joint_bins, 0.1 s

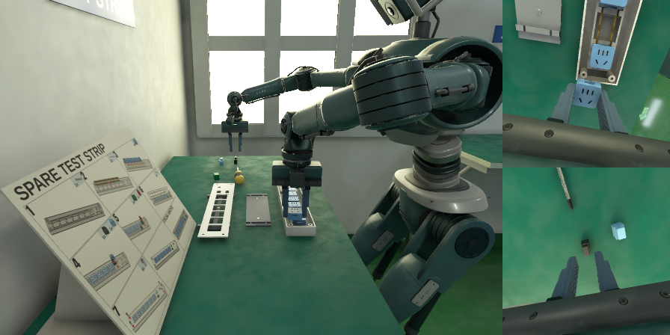R joints 87 57 -104 63 -84 75 -86, 525 -467 66, 0 0 -100, 100 3 0, 26. L joints 92 48 -111 124 -100 73 -17, 352 170 69, 0 0 -100, -100 8 0, 33. Torso joints 389. Base. Camera 453 887 402, 0 -96 -30, -100 0 0

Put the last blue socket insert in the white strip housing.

128 128 128 129 128 128 128 60 124 113 131 126 127 130 146 0 128 128 128 128
